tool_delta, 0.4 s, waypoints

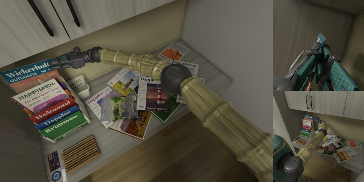R -452 497 510, -84 -22 -49, -51 4 86, 3. Base. Camera 909, -6 83 56, 100 7 0

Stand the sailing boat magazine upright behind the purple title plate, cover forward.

R476499503500497501498 B500500500
